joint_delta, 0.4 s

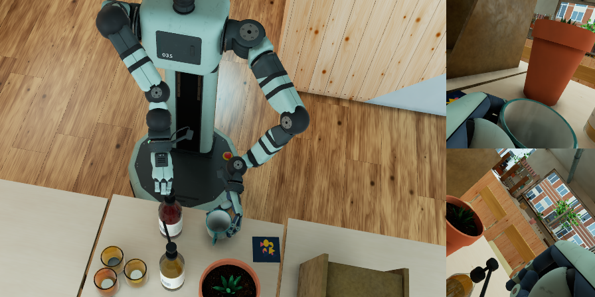R joints 137 -9 42 84 30 7 -5, 620 74 350, 33 8 -94, 90 26 34, 0, tips 18 37 68, 15 41 105, 5 37 63, -8 34 56. L joints 73 42 36 97 -58 55 -21, 552 227 64, 73 -54 -42, -60 -80 0, 81, tips 13 12 103, 17 -89 104, 3 -80 105, -10 -81 102. Torso joints 745. Camera 1346 271 1715, -55 -4 -83, -17 98 6

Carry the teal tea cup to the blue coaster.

Rt500500500i500500500m500500500r500500500 L500500500499500501500488t500486504i500507503m500504500r500503500
